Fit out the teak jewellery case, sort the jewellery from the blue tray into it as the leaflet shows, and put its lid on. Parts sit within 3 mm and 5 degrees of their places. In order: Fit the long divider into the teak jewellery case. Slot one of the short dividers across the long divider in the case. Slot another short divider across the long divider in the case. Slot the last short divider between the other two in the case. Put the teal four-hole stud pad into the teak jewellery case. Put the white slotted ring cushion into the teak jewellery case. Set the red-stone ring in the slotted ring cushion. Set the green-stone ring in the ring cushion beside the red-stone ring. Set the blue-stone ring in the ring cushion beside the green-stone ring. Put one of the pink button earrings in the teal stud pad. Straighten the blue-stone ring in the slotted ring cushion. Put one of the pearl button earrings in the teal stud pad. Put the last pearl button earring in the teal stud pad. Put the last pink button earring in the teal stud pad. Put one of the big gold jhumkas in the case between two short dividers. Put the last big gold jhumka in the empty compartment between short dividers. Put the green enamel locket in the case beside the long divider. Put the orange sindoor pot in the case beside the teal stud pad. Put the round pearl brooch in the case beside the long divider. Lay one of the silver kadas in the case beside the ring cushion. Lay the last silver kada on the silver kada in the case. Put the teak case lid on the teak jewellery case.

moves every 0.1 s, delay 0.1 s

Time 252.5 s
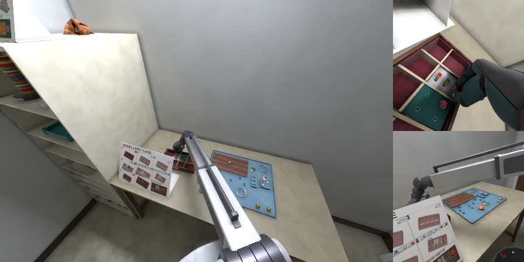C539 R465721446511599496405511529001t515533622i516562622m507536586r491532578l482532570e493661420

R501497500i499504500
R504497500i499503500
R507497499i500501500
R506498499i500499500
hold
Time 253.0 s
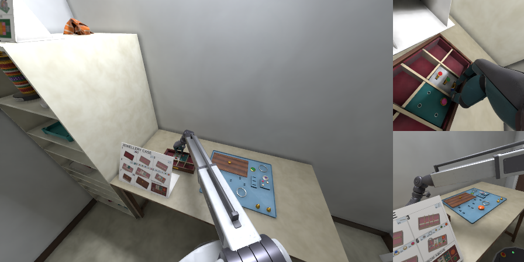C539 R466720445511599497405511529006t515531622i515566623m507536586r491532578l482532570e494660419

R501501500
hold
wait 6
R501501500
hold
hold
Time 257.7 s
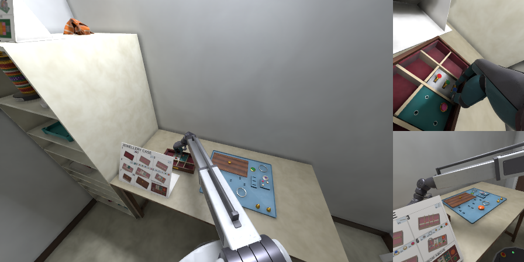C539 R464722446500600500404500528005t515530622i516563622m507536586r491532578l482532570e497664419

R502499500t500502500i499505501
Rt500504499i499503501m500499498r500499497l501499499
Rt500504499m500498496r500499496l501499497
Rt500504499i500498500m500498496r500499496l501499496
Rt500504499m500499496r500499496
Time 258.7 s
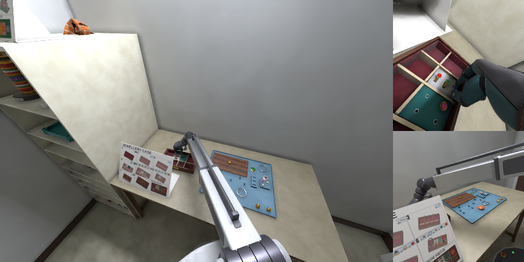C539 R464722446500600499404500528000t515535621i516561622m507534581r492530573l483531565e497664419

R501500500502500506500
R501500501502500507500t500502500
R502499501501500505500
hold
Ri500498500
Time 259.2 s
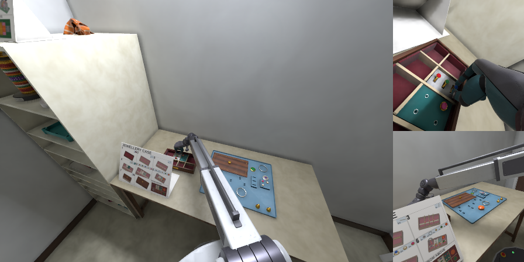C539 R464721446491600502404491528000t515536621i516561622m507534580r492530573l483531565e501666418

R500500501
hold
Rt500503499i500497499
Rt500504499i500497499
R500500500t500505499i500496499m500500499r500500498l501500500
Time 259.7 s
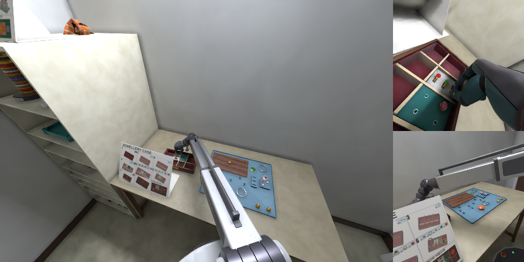C539 R464721446491600502404490528000t515536621i516561622m507534580r492530573l483531565e501666418

R500500499500500499500r500500497l501500499
R500500499500500498500
R500501499499500498500t501504499m500499499
R500501500499500498500
R500501500499500498500
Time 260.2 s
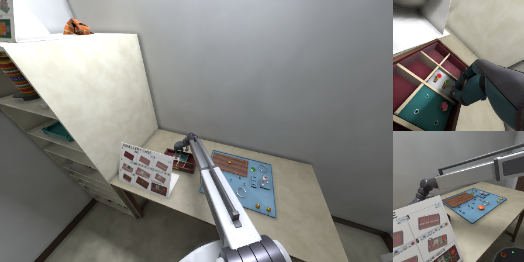C539 R464721446493600502404493528000t515537622i516561622m507534579r492530571l483531563e500666418

R499501500
R498501501500500499500
hold
R501500500
hold
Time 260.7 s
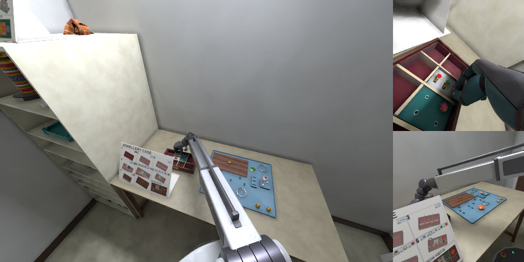C539 R464722446495600501404495528000t515536622i516560622m507533578r492530571l483531563e499665418

R501501500
hold
hold
hold
R501501501
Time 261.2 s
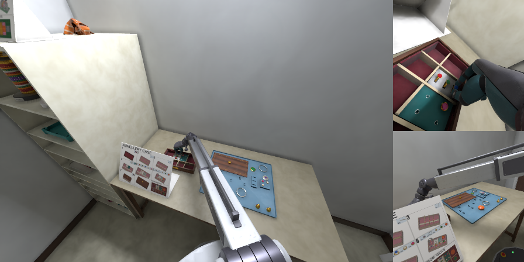C539 R464722446495600501404495528000t515536622i516560622m507533578r492530571l483531563e499666418

hold
R501501500t501506498
hold
hold
hold
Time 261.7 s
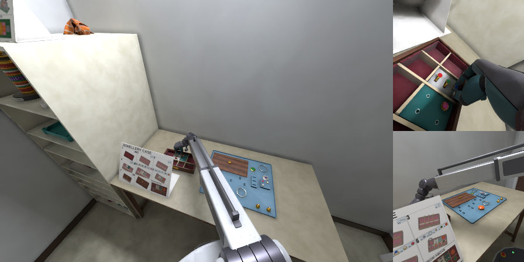C539 R464722446495600501404495528000t515537622i516561622m507533578r492530571l483531563e499666418

Rt500502500i500498500r500500499
Rt500499500i500499500r500500499l501500500
Ri500499500r499500500l499500500
Ri500499500r499500500l499500500
Rt500501500r499500500l500500501
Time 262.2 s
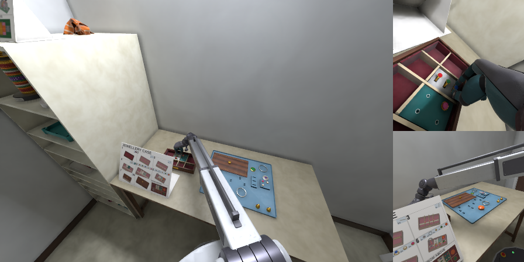C539 R464722446495600501404495528000t515535622i516561622m507533578r492530571l482531563e499666418

Rr501500500l501500500
Rr501500500
Rt500504499i500498499
Rt500500499i500501500
hold
Rt501499500i500501500
hold
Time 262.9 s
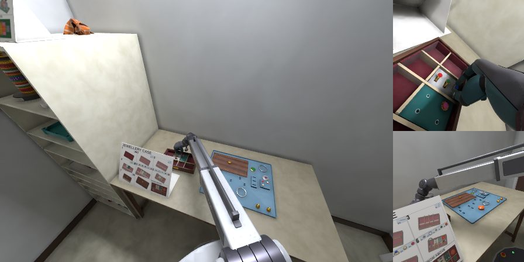C539 R464722446495600501404495528000t515536621i516562622m507533578r492530571l482531563e499666418

hold
hold
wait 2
Rt500497500i500503500
R501499500
Rt500495500i500504501m500501503r499500502l500500502
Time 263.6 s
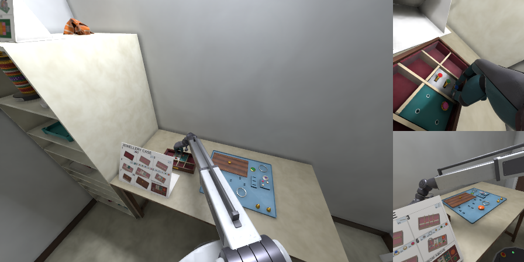C539 R464722446495600501404495528000t515534622i516563622m507533578r492530571l482531563e499666418

Rt500495500i500504501m500501504r499501503
Ri499503501m500502506l500501502
Rt500497500i499501500r500501503l500501502
Rm500502504r500501503l500501502
Rl500501502
Rr500500502l500501505
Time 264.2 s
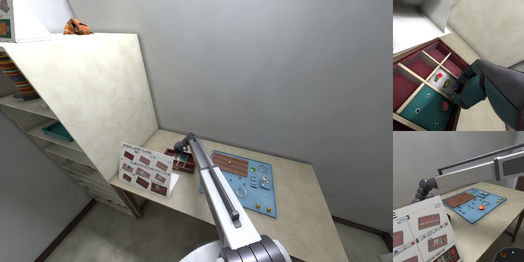C539 R464722446495600501404495528008t515528622i515568623m507536585r492531576l482532566e499666418

R500498501
R500495501l500500503
R501489500
R501482500m499500501
R501483500
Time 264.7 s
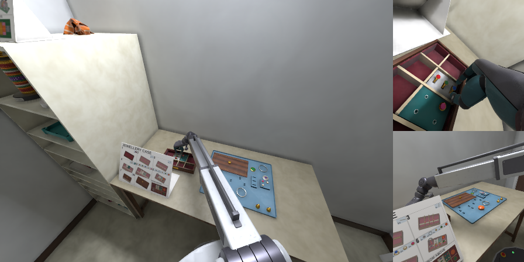C539 R464719446495600501404495528009t515528622i515568623m507536586r492531578l482532570e499664418

hold
hold
hold
Rt500499500i500502500
Rt500491502i500511501
Rt500478503i500524499
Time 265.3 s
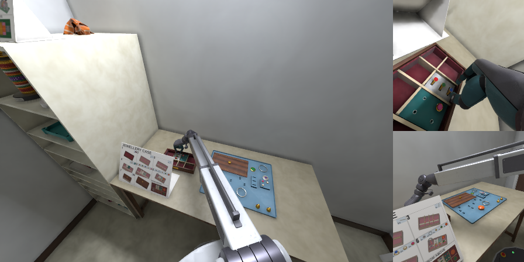C539 R464715446495600501404495528009t515528622i515568623m506536587r492531578l482532570e499660417

Rt500470501i500531496
Rt500471498i500526495
R500499500t500481497
hold
hold
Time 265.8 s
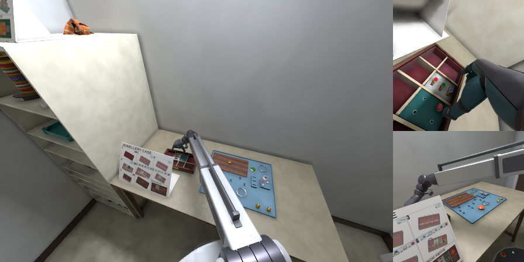C539 R464715446495600501404495528063t515492622i515603619m506536587r492531578l482532570e499660417

hold
R509500498500501500500t500504500i500497501
R518500494500502500500t500508500i500494502
R529500490500503500500t500511500i500491503
R538500487500504500500t500510500i500490503
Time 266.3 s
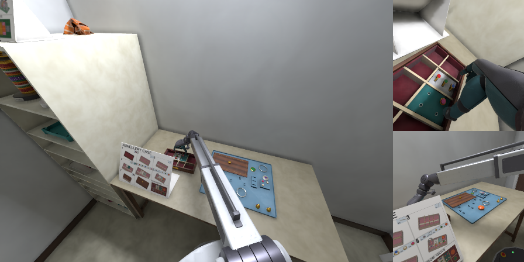C539 R469715444495600502405495530057t515496622i515600620m506536587r492531578l482532570e502660416

R545500484500505500500t500510495i500490499
R550501482499506499500t500511488i500489492
R551501481499506499500t500510487i500489486
R551501482499506499500t501509489i501490485
R551501482499506499500t501509493i502490490
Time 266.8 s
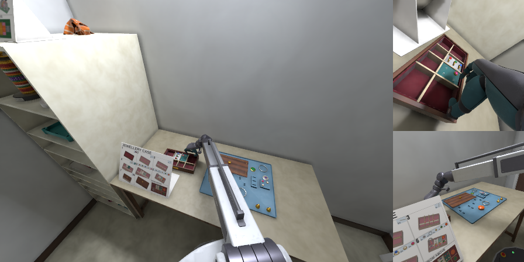C539 R494715434496600502408495539032t515513610i515582612m506536587r492531578l482532570e522659403

R551501481499506499500t501509495i502490496
R551501481500506499500t501510497i501490499
R551501482500506499500t501510498i501490499
R551500482499506499500t501505499i501495499
R551500482499506499500i501495500
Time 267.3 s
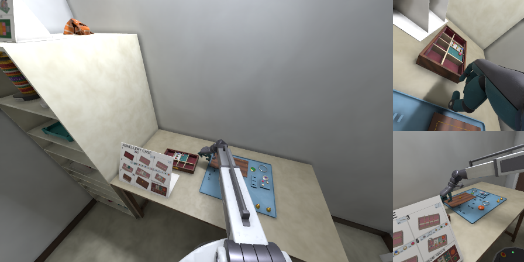C539 R521716423496600502413496550010t517527604i518568605m506536587r492531578l482532570e545659390

R551501482499506499500
R551501482499506498500t500501500i500498500
R551501482499506498500t500503500
R551501482499506499500t499500500i500499499
R551501482499506499500t500501499i500497498m501499498r500499497l501500499
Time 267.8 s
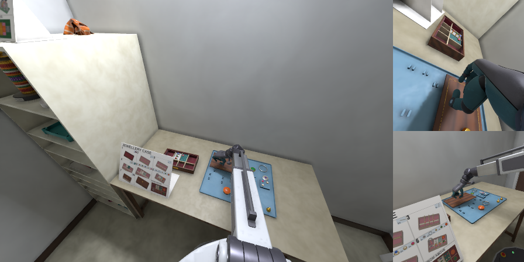C539 R548716413498600502420497560006t518529604i518565605m506536587r492531578l482532570e565658377

R551501483499506499500t500501500i499500500m501500500r499500500l500500501
R551501483499506499500i500499500r499500500l500500501
R552501482499506499500t500501501i500501501m500501501r500500501
R551501482499506499500
R550501482499506499500
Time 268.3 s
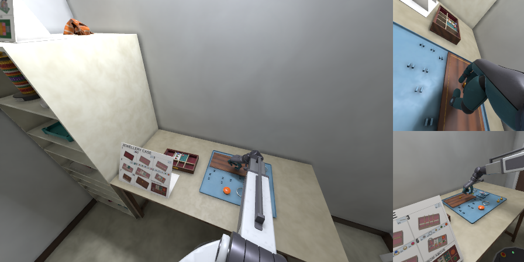C539 R576716402498600501427498568004t517531604i518564605m507536586r491531578l481532570e587658366

R551500482499506498500
R551500483499506498500
R551501483499506499500
R551501483499506499500
R551500482499506499500
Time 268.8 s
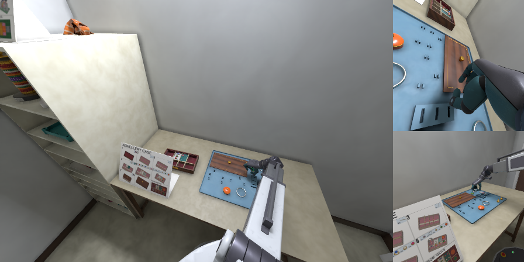C539 R603716392499600501435499576005t517531604i518564605m507536587r491531579l482532571e607658355

R551500482499506499500
R551502483499507499500
R548504484499506499500
R538511487499504499500
R527516490499503499500
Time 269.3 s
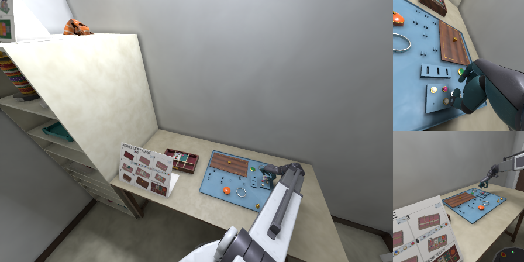C539 R629718382500600500444500583005t517531604i518564605m507536587r491531579l482532571e628659346

R516515495499502499500
R508509498
R502504500
hold
hold
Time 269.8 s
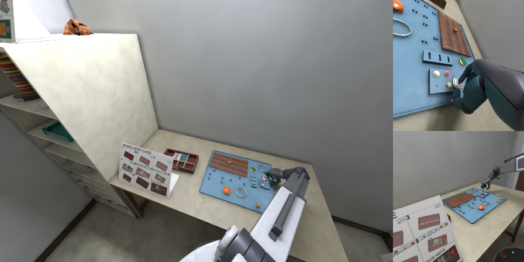C539 R636723379500600499446501584005t517531604i518564605m507536587r491531579l482532571e635664344

hold
R499500501500501500500
hold
R499500501500500500500
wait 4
R499500501
hold
hold
R495505499
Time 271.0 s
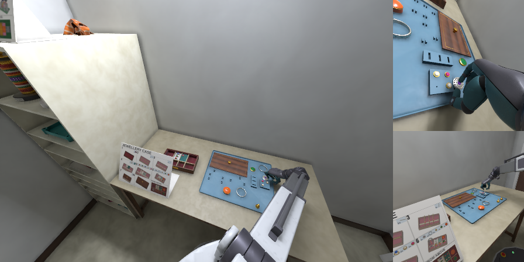C539 R635723379500600499447501585005t517531604i518564605m507536587r491531579l482532571e635664344

R491510498
R492514498499500500500
R495515499
R497512500
R499508501
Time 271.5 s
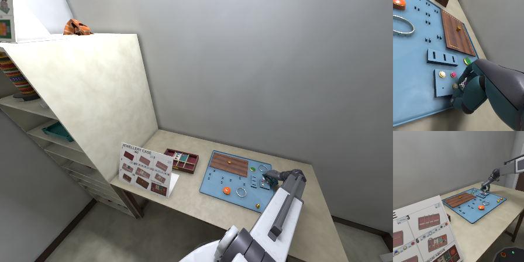C539 R633728378500600499447501585005t517531604i518564605m507536587r491531579l482532571e633669343

hold
R500501501
Ri499501501
hold
Rt500502500i500499501
Rt500505500i500496500
hold
Rt500504499i501495499
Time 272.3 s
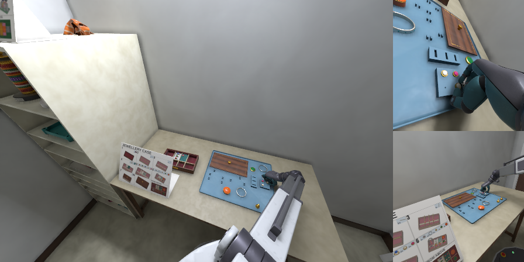C539 R632730378500600499447501585001t517533604i518561604m507536587r491531579l482532571e633670343

Rt500499499i500499500r500500499
Rt501502498i501497498m500499498r500499497l501500498
Rm500498496r500499496l502499496
Rt501504498i501496498m500498496r500499496
Rm500498496r500499496l502499496
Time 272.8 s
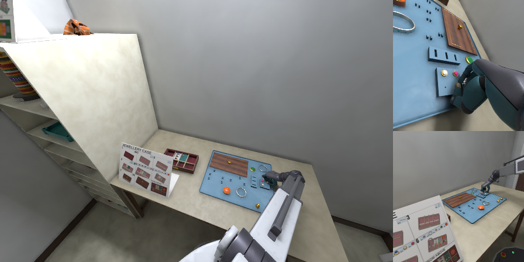C539 R632731378500600499447501585000t518534604i519560603m507535584r492530576l482531568e633670343

Rt500503499m500498496r500499496l501499496
Rt500504498i500496499m500498496r500499496
R500500501m500499496r500499496l501500497
R500498501m500499496r500499496l501500497
R499497500m500499496r500499496l501500497
